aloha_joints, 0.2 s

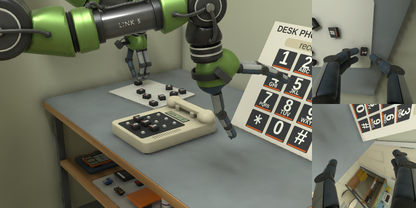R joints 10 -6 105 0 -91 0, 533 -299 1012, 72 -12 -68, 67 -12 73, 126, tips 0 -75 146, 12 74 147, -12 74 147. L joints 13 23 50 -39 -77 -79, 547 396 885, 0 -4 -100, -24 97 -4, 25, tips 0 22 145, 12 -20 147, -12 -20 147. Torso joints 838. Base. Camera 23 -1002 1339, 36 86 -35, 92 -40 -3
[0.235, 0.396, 0.876, -0.681, -1.349, -1.380, 0.20, 0.000, 0.022, 0.145, 0.012, -0.020, 0.147, -0.012, -0.020, 0.147, 0.174, -0.105, 1.826, 0.004, -1.596, 0.001, 1.00, 0.000, -0.075, 0.146, 0.012, 0.074, 0.147, -0.012, 0.074, 0.147, 0.838, 0.000, 0.000, 0.000]

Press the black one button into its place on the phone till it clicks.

[0.234, 0.397, 0.873, -0.682, -1.347, -1.378, 0.20, 0.000, 0.021, 0.145, 0.012, -0.020, 0.147, -0.012, -0.020, 0.146, 0.174, -0.103, 1.824, 0.004, -1.596, 0.001, 1.00, 0.000, -0.075, 0.146, 0.012, 0.074, 0.147, -0.012, 0.074, 0.147, 0.838, 0.000, 0.000, 0.000]
